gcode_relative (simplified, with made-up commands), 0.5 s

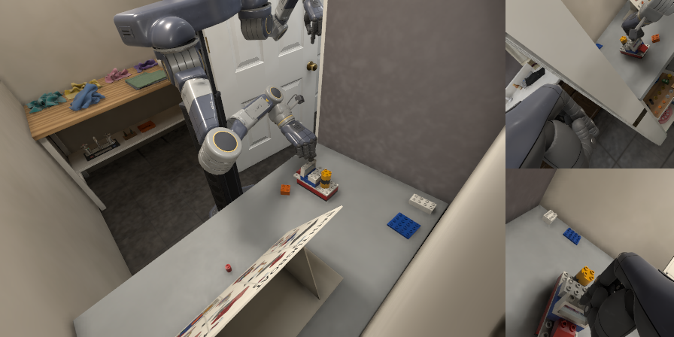R 438 -112 107, 24 -9 -97, 90 -34 26, 0, tips 21 44 80, 18 48 125, 6 43 74, -10 40 66, -22 38 60. L 282 301 349, 1 0 -100, -77 64 0, 0, tips 21 -44 80, 17 -48 125, 6 -43 75, -10 -41 66, -23 -38 59. Base. Camera 649 -700 651, -45 58 -67, 85 51 -13

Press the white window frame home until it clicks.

T1 G91 G1 X-0.5 Y-0.3 Z-14.0
T1 M100 (index) -1.2 0.9 0.1
T2 G91 G1 X-0.9 Y0.3 Z0.2
